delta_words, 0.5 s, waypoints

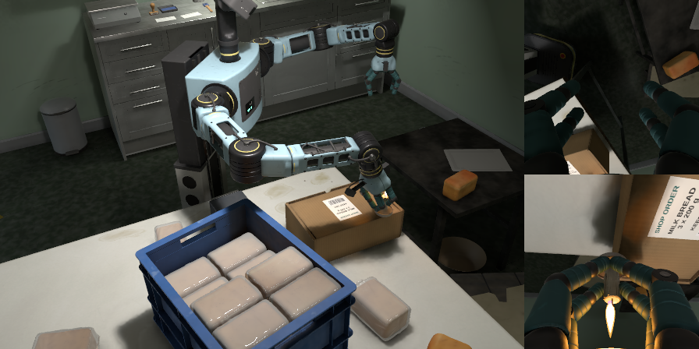R 287 881 1107, 27 95 16, -49 -1 87, 0, tips 18 -8 128, 19 6 127, -19 15 131, -19 -15 130. L 394 791 1660, 1 100 0, 100 -1 -2, 70, tips 19 43 131, 19 -43 131, -19 -43 131, -19 43 131. Base. Camera 1064, -3 57 82, 100 6 0

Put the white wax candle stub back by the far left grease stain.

R right 35 down 59 near 47 tipnear 1 cw 9t500501499i500498499m500488495r500512495 L right 0 open 1t500499500i500500500m500500500r500500500 B500500500
